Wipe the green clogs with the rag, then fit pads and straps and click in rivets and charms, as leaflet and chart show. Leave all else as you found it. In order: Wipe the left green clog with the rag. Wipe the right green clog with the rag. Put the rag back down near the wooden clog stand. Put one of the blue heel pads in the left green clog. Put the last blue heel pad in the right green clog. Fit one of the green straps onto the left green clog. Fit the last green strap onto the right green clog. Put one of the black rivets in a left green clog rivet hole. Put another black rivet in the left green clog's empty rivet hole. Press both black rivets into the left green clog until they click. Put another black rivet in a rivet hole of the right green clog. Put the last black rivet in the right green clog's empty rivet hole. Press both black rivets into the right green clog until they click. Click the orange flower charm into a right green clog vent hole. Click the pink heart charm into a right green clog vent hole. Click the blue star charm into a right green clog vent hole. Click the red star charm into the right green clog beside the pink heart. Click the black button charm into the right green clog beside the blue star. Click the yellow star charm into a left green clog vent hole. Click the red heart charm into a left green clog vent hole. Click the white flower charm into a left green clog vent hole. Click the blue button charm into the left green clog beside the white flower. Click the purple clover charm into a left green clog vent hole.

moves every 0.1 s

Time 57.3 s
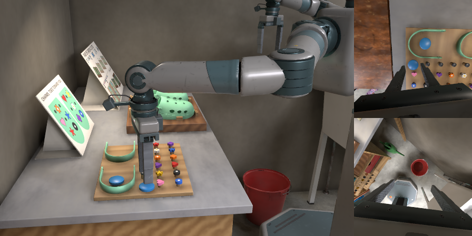C520 R615565678500600500580500560128e691516714 L480612449500600500473500596053e565539439

hold
L501506500
L502513500
L502516500
L502515500
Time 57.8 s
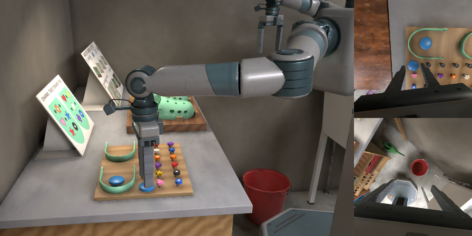C520 R615565678500600500580500560128e690516714 L480616448500600500472500596053e565540439

L501513500500499500500e497508502
L501512500
hold
L501503500
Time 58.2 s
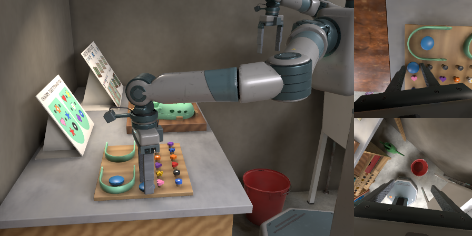C520 R615565678500600500580500560128e690516714 L480620449501600500472500596053e564542439

hold
hold
L502499500500500500460
L501499500500500500460
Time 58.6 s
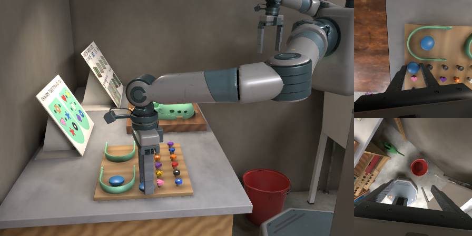C520 R616565678500600500580500560128e691516714 L480620449500600500472500596041e564542439

L501499500500500500460
L501498500500500500490
L501498500500500500490
L501498500500500500490
L501498500
L501491501
L501484505500499501500
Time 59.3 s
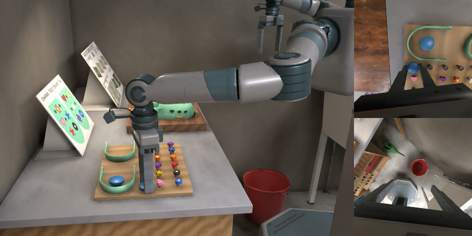C520 R615565678500600500580500560128e691516714 L480620449501600500472500596040e564542440

L500479519500497501500
L499478534500495500500e493495503
L497477549500492500500e487497506
L496477558500489500500e481497509
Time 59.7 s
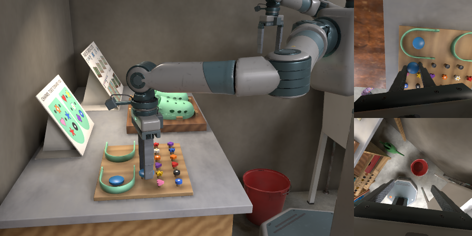C520 R616565678500600500580500560128e691516714 L479613458500600499467500594040e563540440

L496478564500487500500e476495512
L496479566501487499500e474495514
L496481567501486499500e470495517
L495482567501485500500e469497519
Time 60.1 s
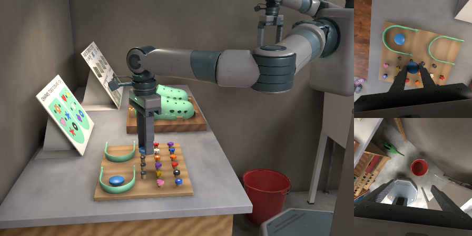C520 R615565679500600500580500560128e690516714 L478606480500600499452501588040e555538444

L496483567501484500500e466495522
L496483567501484500500e466497524
L496484567501483500500
L495484568500483500500
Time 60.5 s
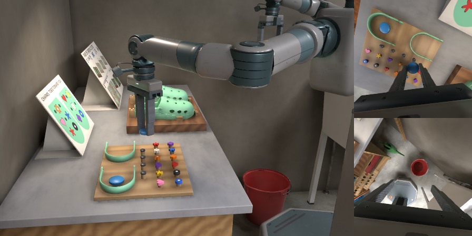C520 R615565678500600500580500560128e690516714 L475601503500600500437500577040e543537452

L496485568500482500500
L496486568500482500500
L496487568501482500500
L496487568501482500500
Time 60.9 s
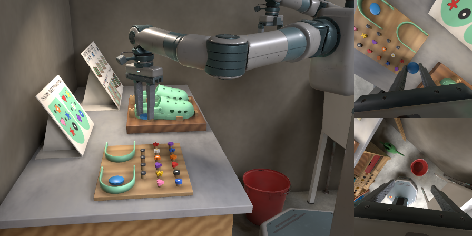C520 R615565679500600500580500560128e691516714 L473596526501600499422501562040e530534463

L495488568501481500500
L495488568501481501500
L496489568500481501500
L496490568500482501500
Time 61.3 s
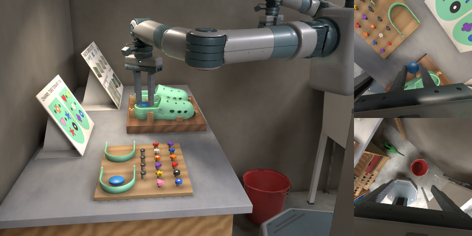C520 R615565679500600500580500560128e691516714 L471593549501600500410501543040e518531479

L496491569500482500500
L496492569501483500500e474491558
L496494569501483500500
L495494568501484501500
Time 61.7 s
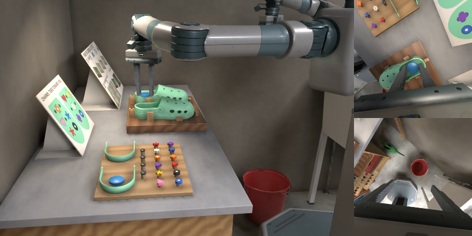C520 R615565679500600500580500560128e690516714 L469591573501600500403501524040e509529498

L496496569500484501500
L496499569500485501500
L496503569500486501500
L496507567501486501500
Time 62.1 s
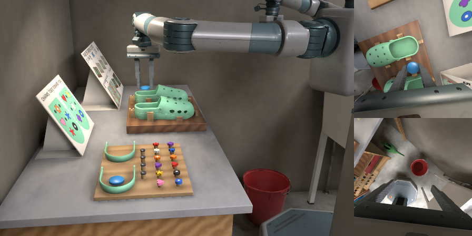C520 R615565679500600500580500560128e690516714 L467591596501600499400501505040e503527520

L496512564501488501500
L496516558501489501500e498504559
L497516547500491501500e500504552
L498513535500493501500e502503539
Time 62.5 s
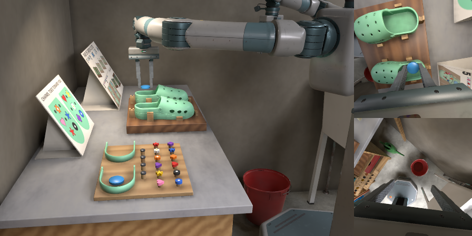C520 R615565679500600500580500560128e690516714 L466596617502600500400502492040e502528540

L500508520
L501504509
hold
hold
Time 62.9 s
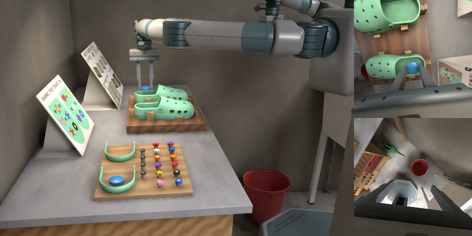C520 R615565678500600500580500560128e690516714 L465598622501600500401501488040e502528545

hold
hold
L500505501501502501500
L500512503501504501500
L500517502
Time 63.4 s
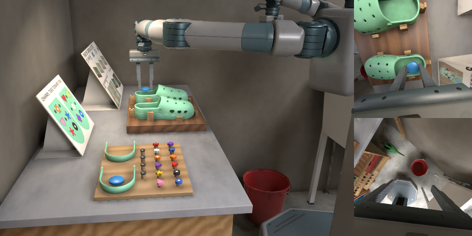C520 R616565679500600500580500560128e690516714 L465600622500600500400500490040e502529545

L500517502
L501516501
L501514500
L502509500
